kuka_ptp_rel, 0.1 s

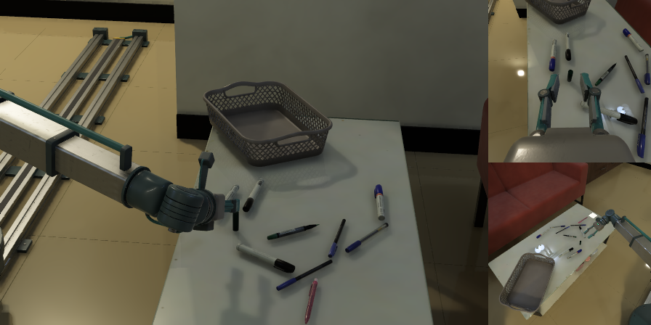R joints 27 83 166 159 61 -97 71, 799 -163 96, 25 85 -46, 97 -21 12, 38. Torso joints 220. Base. Camera 966 -1604 971, -8 88 -47, 100 9 1

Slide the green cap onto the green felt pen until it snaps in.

PTP_REL {A1 -0.42, A2 -0.57, A3 -0.1, A4 -0.1, A5 0.40, A6 0.89, A7 0.44}
